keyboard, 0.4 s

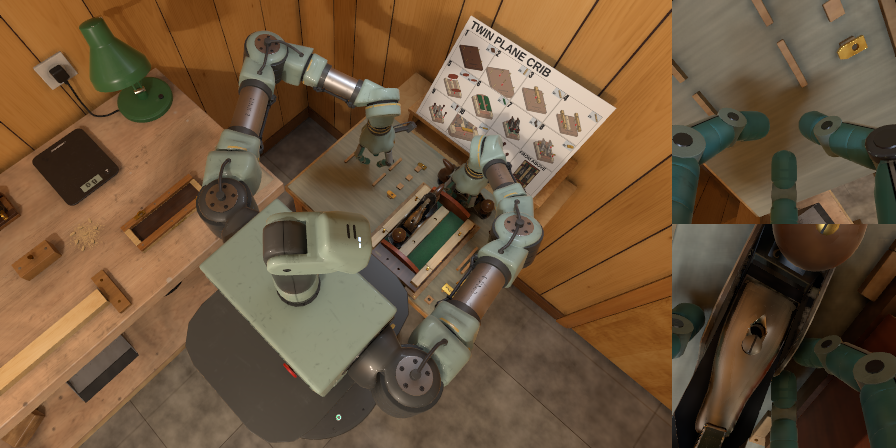R 361 1123 558, -1 100 -2, -70 -2 -71, 47, tips 0 -64 147, 13 8 147, -14 8 147. L 107 1033 632, 0 100 0, 71 0 -70, 23, tips 0 20 147, 17 -10 146, -17 -10 146. Base. Camera 1153, 0 92 39, 100 0 0

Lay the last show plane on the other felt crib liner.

R> x9 thumb 0 15 0 index -3 -2 0 middle 4 -2 0
